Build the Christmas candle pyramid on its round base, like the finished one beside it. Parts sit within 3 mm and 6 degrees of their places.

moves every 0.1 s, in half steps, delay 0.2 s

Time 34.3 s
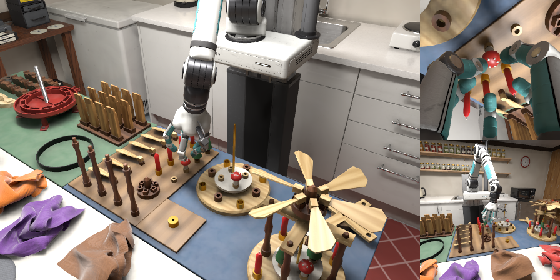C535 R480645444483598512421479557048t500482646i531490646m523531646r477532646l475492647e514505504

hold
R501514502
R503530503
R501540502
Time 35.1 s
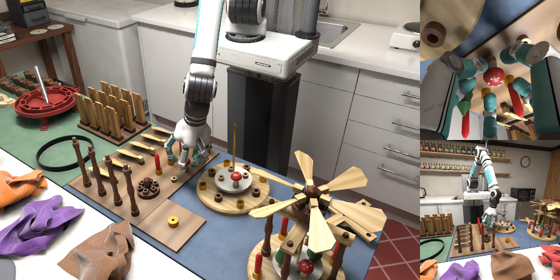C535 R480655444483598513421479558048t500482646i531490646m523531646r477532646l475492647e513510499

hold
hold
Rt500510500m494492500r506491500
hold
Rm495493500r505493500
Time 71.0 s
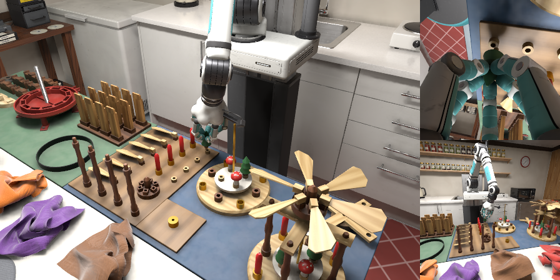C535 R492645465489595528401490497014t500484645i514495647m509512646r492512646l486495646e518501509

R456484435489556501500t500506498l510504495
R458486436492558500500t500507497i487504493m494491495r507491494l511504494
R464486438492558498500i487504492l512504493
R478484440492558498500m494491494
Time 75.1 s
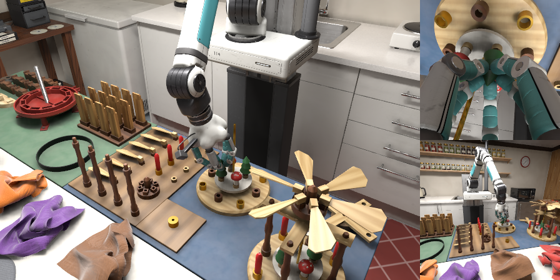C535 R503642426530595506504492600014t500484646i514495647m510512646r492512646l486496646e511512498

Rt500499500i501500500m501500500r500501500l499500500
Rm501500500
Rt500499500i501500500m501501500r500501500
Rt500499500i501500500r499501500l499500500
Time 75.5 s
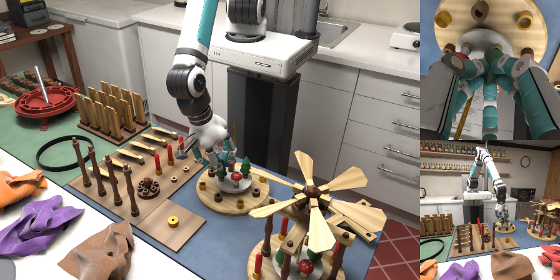C535 R503642426530595506504492600017t500483646i516495647m510513646r491513647l485495647e511512498

Rt500498500i502499500m501502500r498502500l498499500
Rt500495500i506498500m503504500r496505500l494498500
Ri506498499m503504500
hold
Ri502499500m501502500l498499500
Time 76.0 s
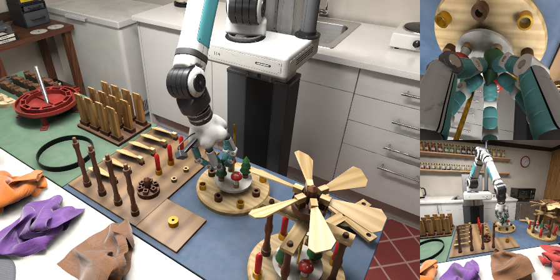C535 R503642426530595506504492600024t500479646i519494647m512516646r489516647l481494646e511512498

hold
hold
R499488502
R499474502
R491460502499498502500
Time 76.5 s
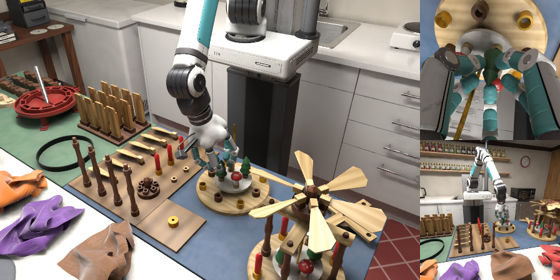C535 R503642426530595507504492600029t500478646i522492647m514518646r487518647l479493646e511511498

R479454502497494503500
R454466499495486505500
R433486502491478508500
R420502517490472512500
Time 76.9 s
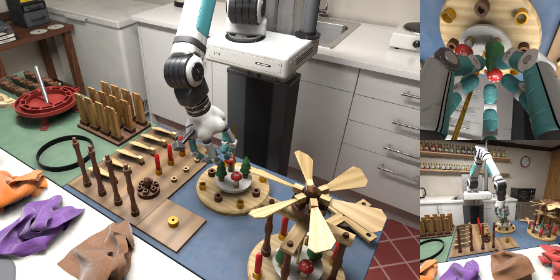C535 R499633425528596506501494600029t500478646i522492647m514518646r487518647l479493646e511508502

R419510535490466514500
R420514546489462516500
R421514550489462518500
R423516553491462518500
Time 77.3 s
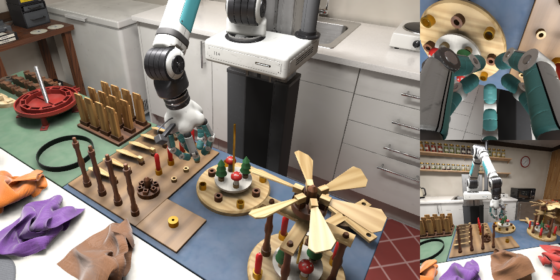C535 R482634429519598504478500598029t500478646i522492647m514518646r487518647l479493646e506507505

R423518551493462517500
R431520547494464515500
R441522539494470513500
R463522527497482510500
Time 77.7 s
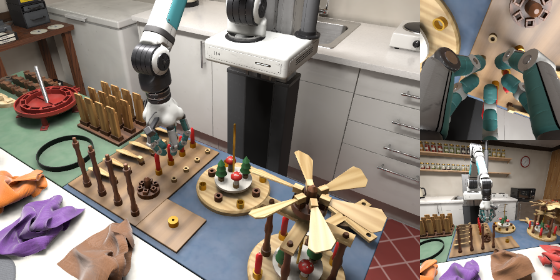C535 R465637439506600501452502587029t500478646i522492647m514518646r487518647l479493646e502505510

R483518516500492506500
R496510507
hold
hold
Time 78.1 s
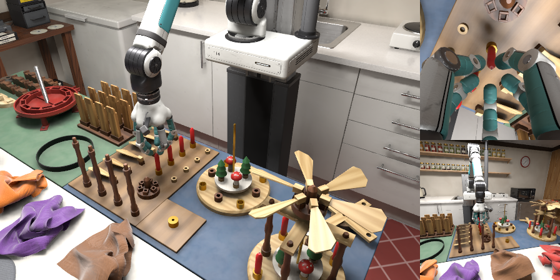C535 R458642444500600500441500581029t500478646i522492647m514518646r487518647l479493646e500506510

R499514502i499501500m499500500
R499528502t500503499i495502498m497497498r503495498l505501498
R501536504498498499500t500500501i499501500m499500500r500499500l501500500
R501534504
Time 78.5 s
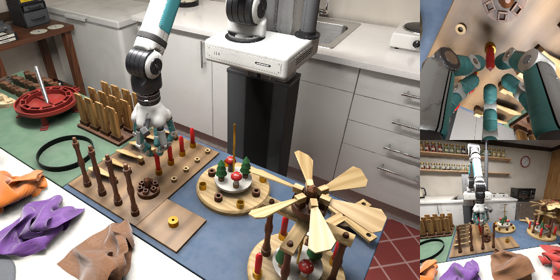C535 R457644444500600500441500581029t500478646i522493647m513518646r487518647l479493646e499508508

R501526504t500499501m501501501l498500501
R499518502
Rr500501500
R501502504
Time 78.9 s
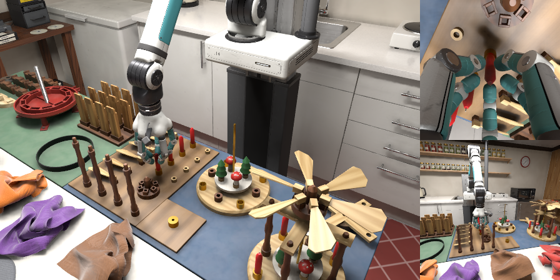C535 R457650444500600500441500580027t500478647i521494647m513518646r487517647l480493646e498510506

hold
hold
Rt500502500i498500500m499499500r501499500l501500500
Rt500506500i495501500m498496500r503496500l505501500
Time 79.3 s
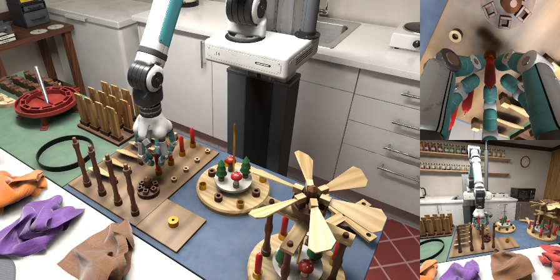C535 R457651444500600500441500580028t500478647i521494647m513518646r487518647l479494646e498510506

Rm497496500
Rt500506500i495502500m497496500r503496500l505502500
Rt500506500i495502500m497496500r503496500l505502500
Rt500506500i494502500m497496500r503496500l505502500
Rt500506500i494502500m497496500r503495500l505502500
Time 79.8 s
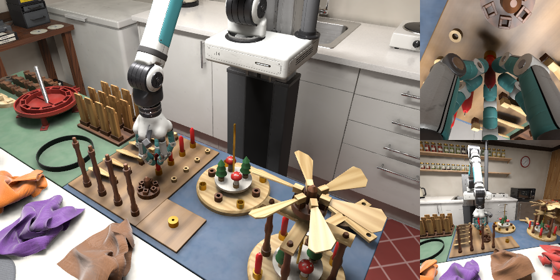C535 R457651444500600500441500580017t500485647i516495647m510514647r490514647l484495647e498510506

Rt500501499i494502499r500499499l505502499
Rt500506496i492503495m495494496r505493495l507502496
Rt500516490i479506485m488483486r513482486l520506486
Rt500524483i469510474m482474475r519473475l530509475
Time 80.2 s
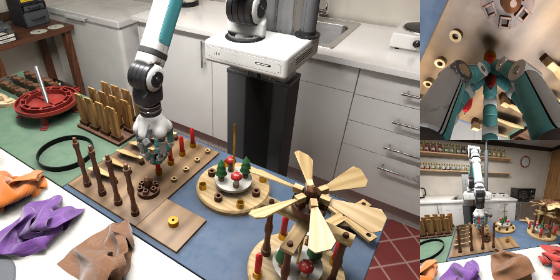C535 R457651444500600500441500580012t500488648i512496648m508512648r491512648l487496648e498510506

Rt500525482i467510472m481472473r521472473l532510473
Rr520472473
hold
hold
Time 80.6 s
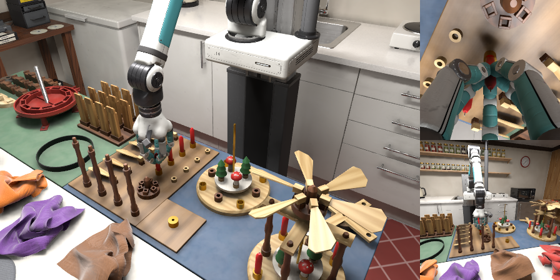C535 R457651444500600500441500580008t500490646i510497647m507510646r493510646l489496646e498510506

R501492502
R501484502
R504472499
R511464491500496500500
R526468468500486500500
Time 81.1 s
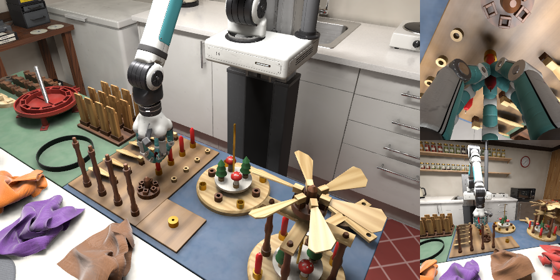C535 R458649444500600500441500580008t500490646i510497647m507510646r493510646l489496646e499509507

R542478448500476500500
R553488432500472500500
R559492425500468500500
R563492424500466500500
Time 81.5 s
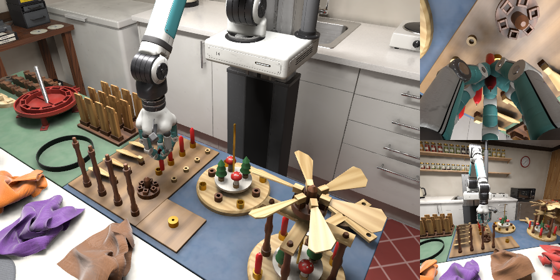C535 R463643437500600500433500574008t500490646i510497647m507510646r493510646l489496646e502508506

R565492425498466499500
R572492437498468499500
R580492452500468500500
R591492466500466500500
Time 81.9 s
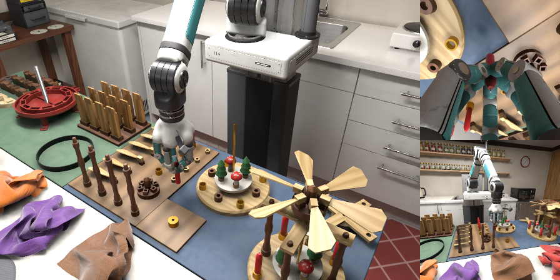C535 R476641420500600500417500555008t500490646i510497647m507510646r493510646l489496646e508512498

R596492476498466499500
R599492480498466499500
R597494482500468500500
R584502484501472498500t500524483l531511474
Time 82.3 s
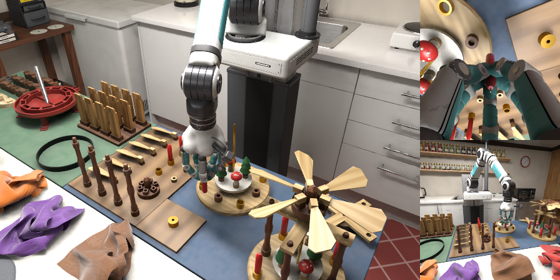C535 R498639410500600500405500530008t500490646i510497647m507510646r493510646l489496646e520513494

R564512487499478498500
R537518494498488499500
R516518501500496500500
R505512505
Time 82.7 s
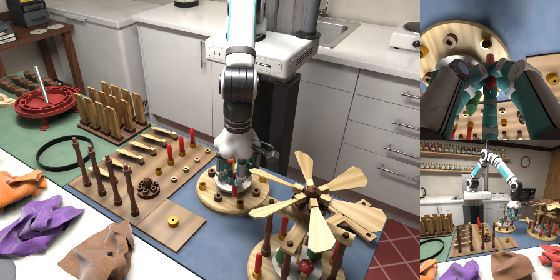C535 R514640406500600500401500511008t500490646i510497647m507510646r493510646l489497646e526515492

hold
R499498504498500499500
hold
hold
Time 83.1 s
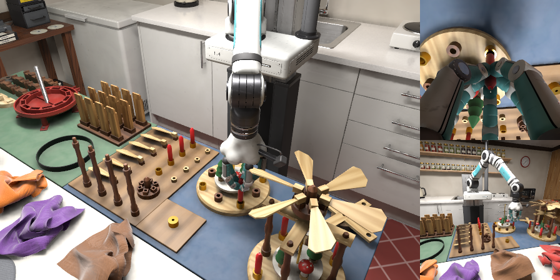C535 R515643406500600500401500510008t500490646i510497647m507510646r493510646l489497646e526515491

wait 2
R501502502
R501506502
R501506502
R501506504
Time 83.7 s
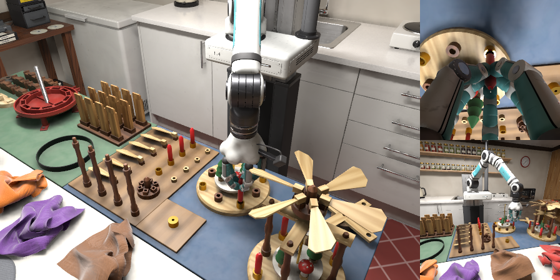C535 R516643406500600500401500510008t500490646i510497647m507510646r493510646l489497646e526516491

R501506504
R499506504
R499506504
R501506504
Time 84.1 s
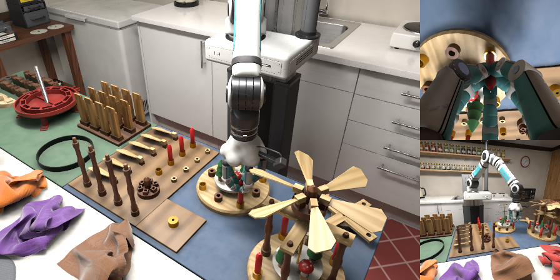C535 R516644406500600500401500510008t500490646i510497647m507510646r493510646l489497646e526516491

R501506504
R501508504
R501508504
R501508502
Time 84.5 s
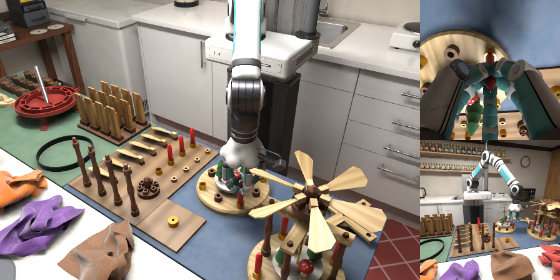C535 R515646406500600500401500510008t500490646i510497647m507510646r493510646l489497646e526517490

R499508502
R499508504
R501506504i468511472m482472473r519472474l531512473
hold
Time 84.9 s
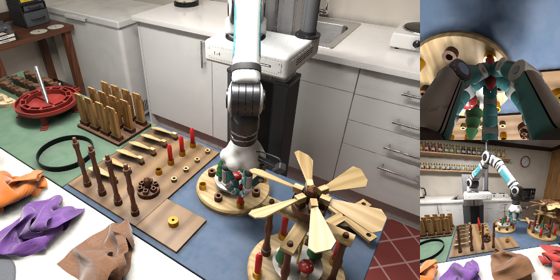C535 R515648406500600500401500510008t500490646i510497647m507510646r493510646l489497646e525518489

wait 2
Rt500513493i482506488m490484489r510485489l517506489
Rt500500501i499500500m500499500r500499500l501500500
Rt500499500i501500500m500501500r500501500l499500500
Rm500500499
Rt500500499i500500499m500500499r500500499l500500499
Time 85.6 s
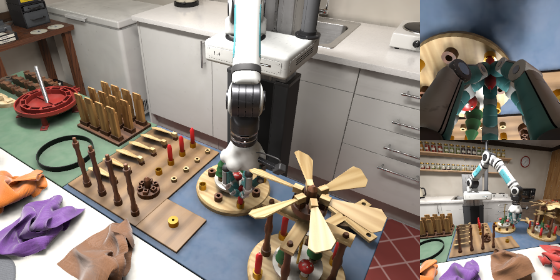C535 R516648406500600500401500510009t500489647i511496647m508511647r492511647l488496647e526518489

Rt500499499i500500499l500500499
Rt500495499i504499499m503503499r497503499l496499499
Rt500490499i509497499m505507499r495507499l492497499
Rt500492500m505507500r495506500l492498500
Rt500496501i505498501m503503501r497503501l496499501
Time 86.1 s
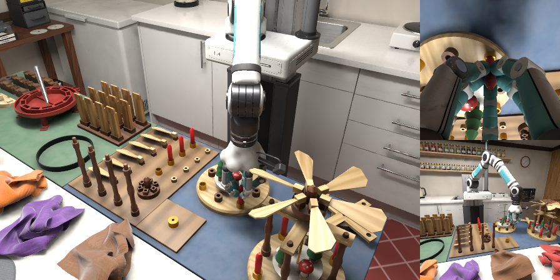C535 R516648406500600500401500510016t500485646i514496646m509513646r490514646l485495646e525518489

Ri501500501m500500501r500500501
hold
Ri499500500r501499500
hold
hold
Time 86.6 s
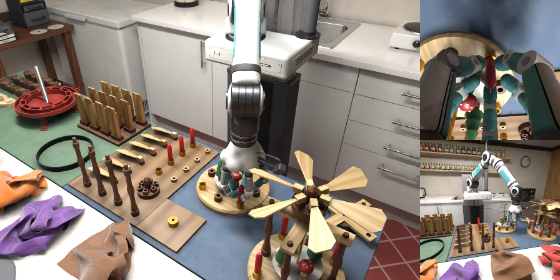C535 R516648406500600500401500510027t500479647i520494647m512517647r487517647l480494646e525518489

R499488504t500499500i501500500m501500500r500501500l499499500
R499472504
R493452504
R483444508500498500500
R457454511500496500500
